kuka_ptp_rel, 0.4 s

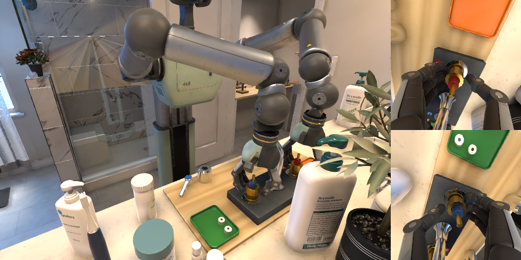R joints 110 14 -117 86 -72 23 -47, 560 -90 82, -7 -3 -100, -89 -44 8, 41, tips 0 -30 145, 23 28 146, 0 29 147, -23 28 147. L joints 116 16 -128 89 -61 30 -8, 561 113 83, -9 -1 -100, 98 19 -9, 41, tips 0 30 145, 23 -28 146, 0 -29 147, -23 -28 147. Torso joints 756. Base. Camera 863 -468 467, -77 48 -41, 53 85 -1

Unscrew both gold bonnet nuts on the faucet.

R: PTP_REL {A1 -1.17, A2 3.75, A3 2.18, A4 1.52, A5 1.23, A6 -0.79, A7 46.19}
R: GRIP(41.0)
L: PTP_REL {A1 0.25, A2 -2.74, A3 -0.05, A4 -0.27, A5 -2.41, A6 -1.48, A7 -45.72}
L: GRIP(40.8)
